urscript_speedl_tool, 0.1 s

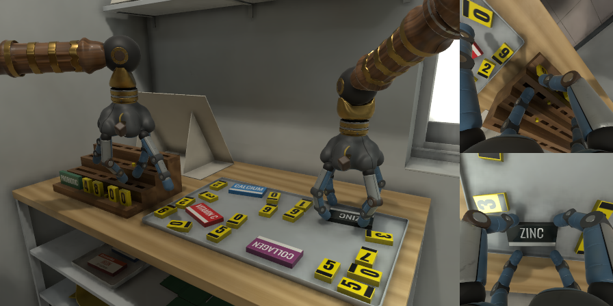R 266 344 691, 0 100 0, -30 0 95, 90, tips 0 -55 179, 55 0 179, 0 55 178, -55 0 179. L -253 270 756, -6 100 6, -55 1 -83, 20, tips 0 19 179, 130 0 169, 0 -20 179, -129 0 170. Base. Camera 377, -1 28 96, 100 2 0

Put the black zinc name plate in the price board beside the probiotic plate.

speedl(in_tool([0.000, 0.003, 0.031, 0.00, 0.00, 0.00]), a=5) # right
rq_move(139) # right
set_thumb([0.000, 0.019, -0.005]) # right
set_index([-0.016, -0.002, 0.002]) # right
set_middle([0.000, 0.000, 0.000]) # right
set_ring([0.012, 0.002, 0.001]) # right
speedl(in_tool([0.121, -0.099, -0.097, -0.39, 0.98, -0.48]), a=5) # left
rq_move(230) # left
set_thumb([0.000, 0.000, 0.000]) # left
set_index([0.039, 0.000, -0.029]) # left
set_middle([0.000, 0.000, 0.000]) # left
set_ring([-0.027, 0.000, -0.020]) # left
set_base([0.000, 0.000, 0.00])
